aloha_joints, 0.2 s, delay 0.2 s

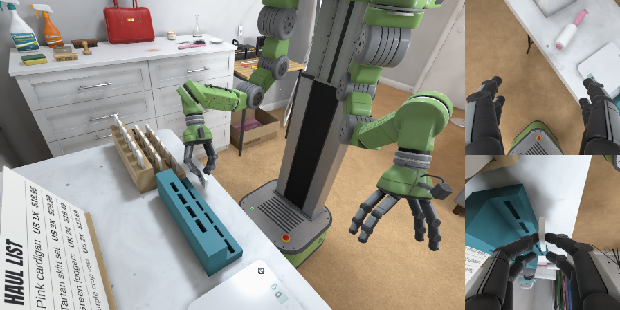R joints -6 -6 51 68 70 -111 -117, 560 -9 89, 24 58 -78, -96 27 -10, 4, tips 18 -10 146, 18 10 145, -18 13 146, -18 -19 147. L joints 41 -24 73 85 132 132 -130, 421 490 187, 36 31 -88, 74 -67 8, 126, tips 18 74 147, 18 -74 147, -18 -74 147, -18 74 147. Torso joints 618. Base. Camera 895 496 611, -54 -59 -60, -77 64 6
[0.714, -0.426, 1.271, 1.478, 2.306, 2.304, -2.267, 1.00, 0.018, 0.074, 0.147, 0.018, -0.074, 0.147, -0.018, -0.074, 0.147, -0.018, 0.074, 0.147, -0.101, -0.110, 0.886, 1.188, 1.218, -1.942, -2.048, 0.03, 0.018, -0.010, 0.146, 0.018, 0.010, 0.145, -0.018, 0.013, 0.146, -0.018, -0.019, 0.147, 0.618, 0.000, 0.000, 0.000]

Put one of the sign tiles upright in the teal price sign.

[0.714, -0.426, 1.271, 1.478, 2.306, 2.304, -2.267, 1.00, 0.018, 0.074, 0.147, 0.018, -0.074, 0.147, -0.018, -0.074, 0.147, -0.018, 0.074, 0.147, -0.100, -0.110, 0.906, 1.187, 1.233, -1.969, -2.024, 0.00, 0.018, -0.001, 0.142, 0.018, 0.000, 0.141, -0.018, 0.013, 0.146, -0.018, -0.019, 0.147, 0.618, 0.000, 0.000, 0.000]
